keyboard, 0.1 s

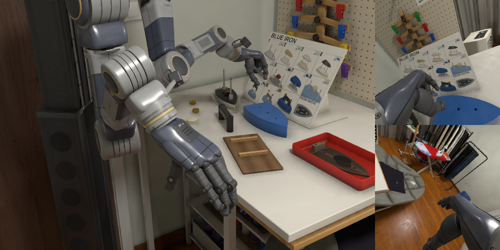R 4 402 616, 0 100 0, 88 0 -48, 96, tips 15 -12 123, 21 106 124, 4 106 125, -13 107 122, -28 104 102. L 235 460 1403, 36 93 -3, -70 25 -66, 16, tips 15 -25 125, 15 -69 125, 7 -43 74, -10 -40 66, -21 -39 60. Base. Camera 1441, -2 41 91, 100 4 0

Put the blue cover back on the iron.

L> d8 f8 s14 i2 e3 j1
